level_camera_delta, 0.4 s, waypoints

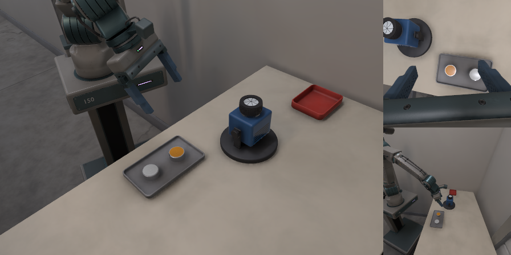R -92 389 569, 43 90 -10, -55 17 -82, 96. Camera 637, -5 66 75, 100 7 0

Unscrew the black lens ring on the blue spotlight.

R654514544508488537497
